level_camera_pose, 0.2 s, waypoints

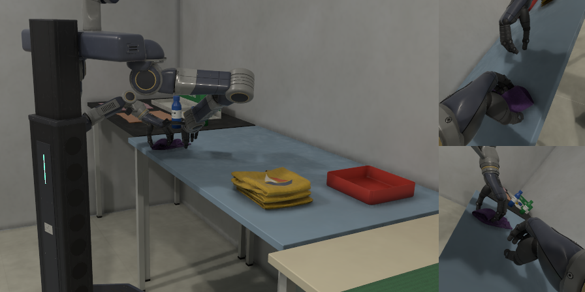R -128 509 2008, -6 91 42, -13 -42 90, 20, tips 15 30 125, 21 64 125, 4 65 125, -13 65 122, -28 67 109. L -245 542 2116, 16 99 -2, -98 16 15, 61, tips 15 -8 125, 21 -84 126, 4 -83 126, -13 -85 122, -27 -85 110. Base. Camera 564, 1 25 97, 100 -2 0
R468627752494591542487458590020t500500500i500500500m500500500r500500500l500500500 L439635779516599498402516515061t500500500i500500500m500500500r500500500l500500500 B500500500

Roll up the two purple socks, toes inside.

Rr500500499 L438635779518598497403518514043t500490500i500512500m500509500r500511500l500509499
